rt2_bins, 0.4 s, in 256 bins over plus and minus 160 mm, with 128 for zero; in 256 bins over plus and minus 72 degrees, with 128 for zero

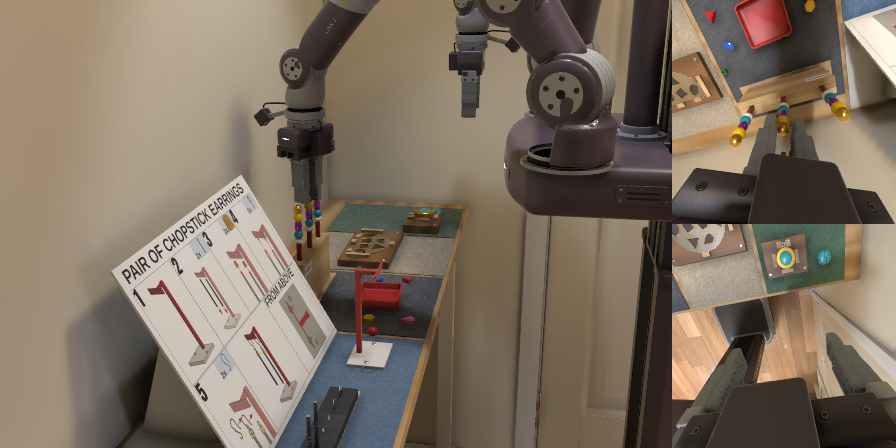R 239 -337 1082, 0 0 -100, 0 -100 0, 94. L 489 63 995, 0 0 -100, 46 89 0, 20. Base. Camera 117 1372 1389, 23 -92 -31, -97 -23 -2

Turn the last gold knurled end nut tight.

0 128 128 128 128 128 128 0 128 128 128 128 128 128 255 128 128 128
